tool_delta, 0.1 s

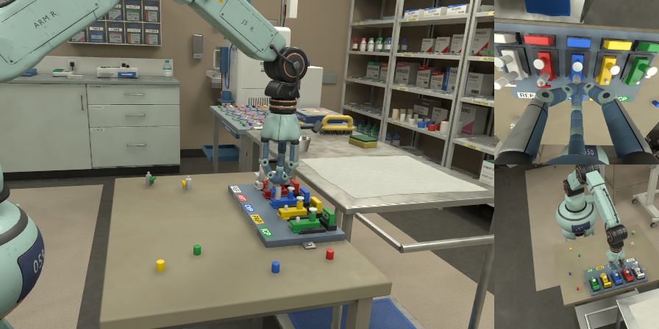R 83 286 889, 0 100 -1, -20 -1 -98, 0, tips 0 -7 147, 6 4 148, -7 4 148. Base. Camera 374, 1 28 96, 100 -4 0

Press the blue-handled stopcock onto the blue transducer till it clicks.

R500500507t500504497i494496496m506496496 B500500500
